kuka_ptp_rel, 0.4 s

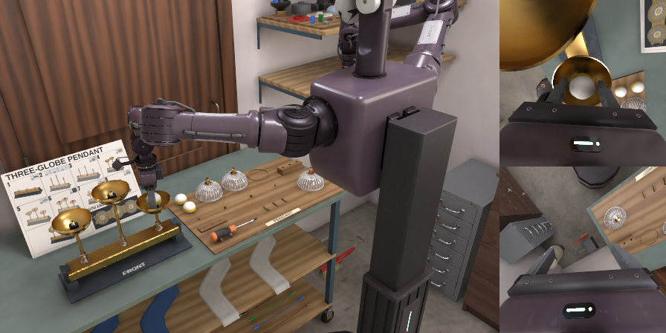R joints -23 129 23 109 -76 32 156, 424 -368 365, -7 -3 -100, 48 88 -6, 110. L joints 102 57 -120 75 -72 11 -6, 526 429 196, 0 0 -100, 91 -41 0, 58. Torso joints 854. Base. Camera -579 797 933, 72 -49 -49, -58 -81 -4

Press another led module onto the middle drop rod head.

L: PTP_REL {A1 3.22, A2 0.65, A3 1.05, A4 1.11, A5 -4.03, A6 0.35, A7 -0.27}
L: GRIP(62.4)
